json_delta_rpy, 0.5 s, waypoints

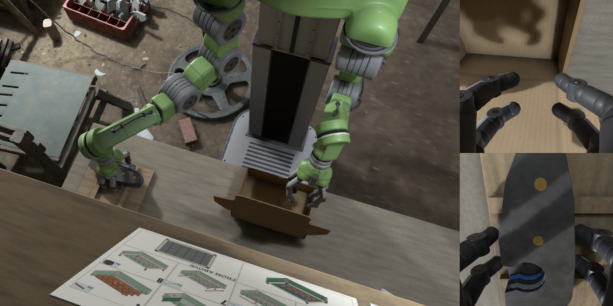R 491 -431 29, 0 0 -100, 100 3 0, 75, tips 18 -46 146, 18 46 147, -18 46 146, -18 -45 147. L 424 165 167, 42 -7 -90, 0 100 -8, 35, tips 18 26 146, 18 -25 146, -18 -25 146, -18 26 147. Base. Camera 834 98 1400, -36 -13 -92, -32 95 -2

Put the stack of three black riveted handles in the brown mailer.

{"right": {"position": {"x": 0.0, "y": -0.4, "z": -0.2}, "grip": 0.35, "thumb": {"thumb_x": 0.0, "thumb_y": 15.0, "thumb_z": 0.1}, "index": {"index_x": 0.0, "index_y": -14.5, "index_z": 0.0}, "middle": {"middle_x": 0.0, "middle_y": -14.5, "middle_z": 0.0}, "ring": {"ring_x": 0.0, "ring_y": 14.2, "ring_z": 0.0}}, "left": {"position": {"x": -0.4, "y": -0.1, "z": 0.2}, "rotation": {"roll": 0.0, "pitch": -0.1, "yaw": 0.0}, "thumb": {"thumb_x": 0.0, "thumb_y": 0.1, "thumb_z": 0.0}, "index": {"index_x": 0.0, "index_y": 0.1, "index_z": -0.3}, "middle": {"middle_x": 0.0, "middle_y": -0.1, "middle_z": 0.1}, "ring": {"ring_x": 0.0, "ring_y": 0.1, "ring_z": -0.1}}, "base": {"forward": 0.1, "left": 0.0, "turn_left": 0.0}}
